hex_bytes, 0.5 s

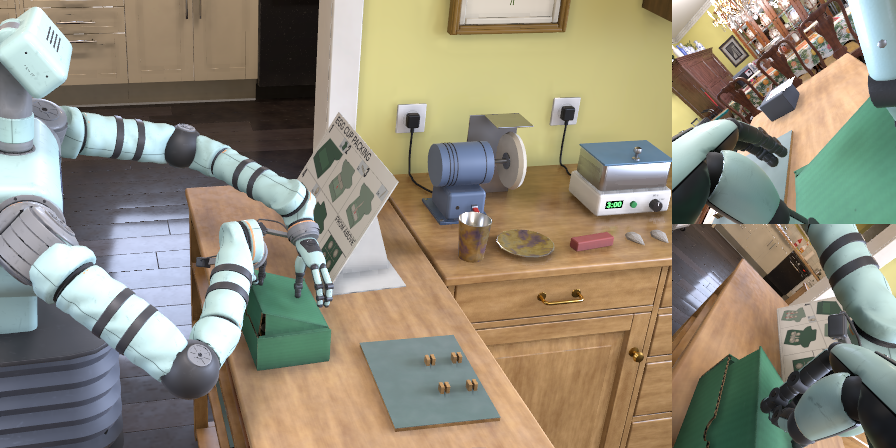R -112 959 1604, 9 98 19, 12 -20 97, 0, tips 11 39 101, 20 40 105, 2 41 105. L -1 991 1604, 1 95 -31, -54 27 80, 73, tips 16 4 105, 18 -81 105, 3 -82 105. Base. Camera 1106, 2 46 89, 100 -5 0

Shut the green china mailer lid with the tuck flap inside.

75082197980C80A816FFF8008008008008008008008008007F58057D180080080018D7EC8007F4800800800800800800800800800
